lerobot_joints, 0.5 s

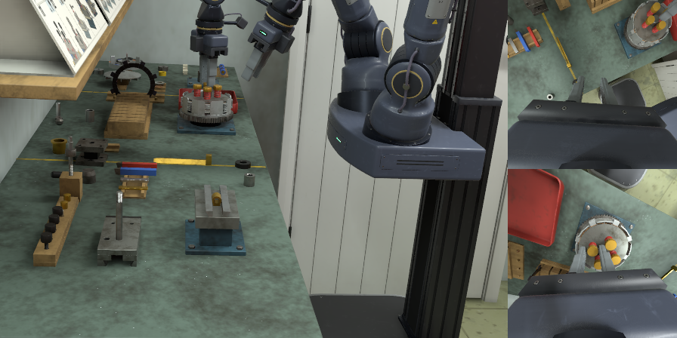R joints -48 50 -39 81 11 64 167, 507 -36 112, -1 0 -100, -44 90 0, 25. L joints -27 0 -29 114 -7 45 -33, 429 238 194, 36 -22 -91, -51 -86 1, 30. Torso joints 503. Base. Camera 606 1759 507, -12 -94 -33, -99 11 7
{"right_j1.pos": -47.7, "right_j2.pos": 49.8, "right_j3.pos": -39.3, "right_j4.pos": 81.1, "right_j5.pos": 11.1, "right_j6.pos": 64.1, "right_j7.pos": 166.6, "right_grip.pos": 23, "left_j1.pos": -26.6, "left_j2.pos": 0.4, "left_j3.pos": -29.3, "left_j4.pos": 113.8, "left_j5.pos": -6.9, "left_j6.pos": 44.5, "left_j7.pos": -33.1, "left_grip.pos": 27, "t1.pos": 503.5, "forward.pos": 0.0, "left.pos": 0.0, "turn_left.pos": 0.0}

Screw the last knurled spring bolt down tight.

{"right_j1.pos": -51.6, "right_j2.pos": 45.1, "right_j3.pos": -42.7, "right_j4.pos": 84.4, "right_j5.pos": 6.5, "right_j6.pos": 64.3, "right_j7.pos": 148.6, "right_grip.pos": 23, "left_j1.pos": -26.6, "left_j2.pos": 0.4, "left_j3.pos": -29.3, "left_j4.pos": 113.8, "left_j5.pos": -6.9, "left_j6.pos": 44.6, "left_j7.pos": -33.0, "left_grip.pos": 27, "t1.pos": 503.2, "forward.pos": 0.0, "left.pos": 0.2, "turn_left.pos": 0.0}
